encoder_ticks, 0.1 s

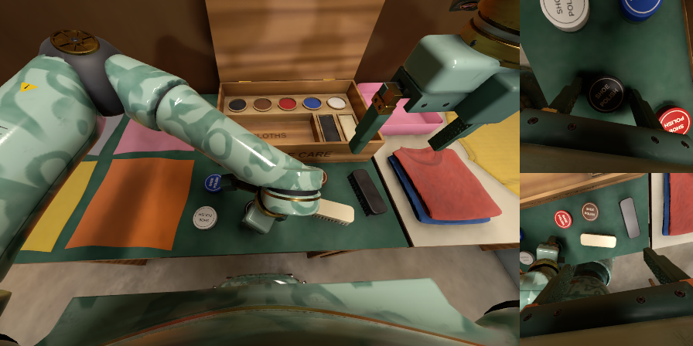R joints 127 55 -77 135 -105 128 -141, 356 -207 1007, 0 0 -100, 0 -100 0, 110. L joints 109 -4 -108 118 -131 111 -34, 340 3 781, 15 27 -95, 86 -51 0, 73. Torso joints 184. Base. Head -3 60. Camera 206 -3 1198, 50 -2 -87, -5 -100 0
3498,2676,1177,3582,857,3506,441,110,3289,2008,821,3393,555,3307,1658,73,184,0,0,2048,2018,2732

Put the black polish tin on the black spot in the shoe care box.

3498,2676,1177,3582,857,3506,441,110,3289,2008,822,3394,556,3308,1658,60,184,0,0,2048,2018,2731
